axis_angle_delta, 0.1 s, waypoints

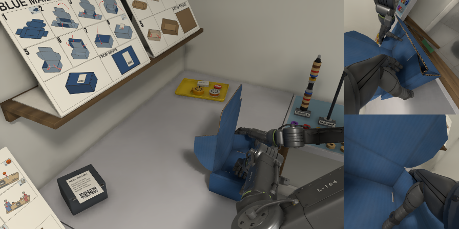R 486 -163 790, 44 11 -89, 88 -24 40, 81, tips 15 -27 94, 17 101 97, 4 100 99, -10 101 95, -24 98 78. L 401 57 826, 24 17 -96, -36 93 8, 63, tips 12 -1 104, 18 -77 105, 3 -78 106, -11 -78 103, -23 -78 91. Base. Camera 214 721 1507, 48 -69 -54, -82 -57 0

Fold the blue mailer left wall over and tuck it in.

right position: 0.6 0.0 -0.8; rotation: -0.20 -0.90 -0.39 3.3; gripper: 8.0; thumb: -0.1 0.5 0.3; index: 0.1 -0.3 0.0; middle: 0.0 0.0 0.0; ring: 0.0 0.0 0.0; little: 0.0 0.0 0.0
left position: 0.9 0.4 -1.4; rotation: -0.30 -0.48 -0.82 11.5; gripper: 6.2; thumb: 0.0 0.0 0.0; index: 0.0 0.1 0.0; middle: 0.0 -0.1 0.0; ring: -0.1 -0.1 -0.1; little: 0.0 -0.1 -0.1
base: 0.0 0.0 0.0
